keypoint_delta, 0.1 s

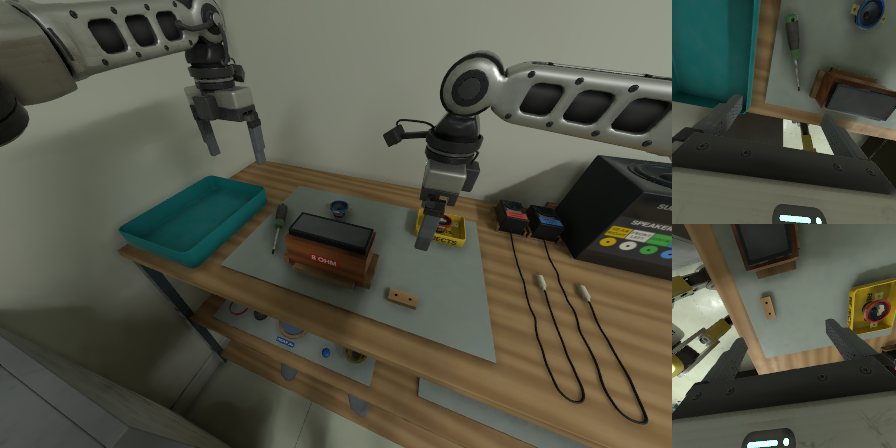R 160 252 309, 0 100 1, 36 0 93, 110. L -210 190 458, 0 100 0, 93 0 -36, 110. Base. Head 0 40. Camera 1293, 0 64 77, 100 0 0

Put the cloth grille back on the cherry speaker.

R524507491502500498502500498 L500500500 B500500500
